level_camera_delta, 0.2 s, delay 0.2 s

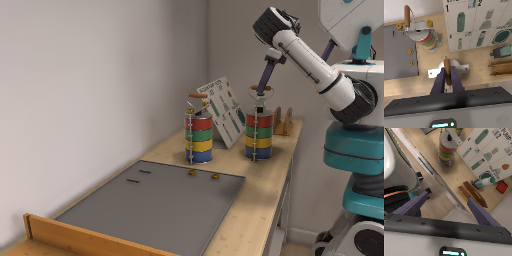R 593 178 1367, -39 92 1, -32 -15 94, 128. L 268 232 1248, -33 94 13, 39 1 92, 17. Base. Camera 1376, -1 30 95, 100 2 0

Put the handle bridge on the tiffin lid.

R500500500 L500516500500500500483
